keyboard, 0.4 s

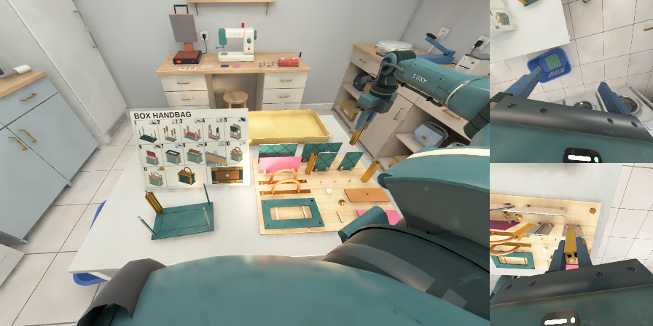R 427 369 545, 1 100 1, 94 -1 35, 19. L -547 160 125, 0 100 0, -39 0 -92, 110. Base. Head -29 46. Camera 586, 0 72 70, 100 0 0

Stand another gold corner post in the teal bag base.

R> a79 r14 s34 q9 x19
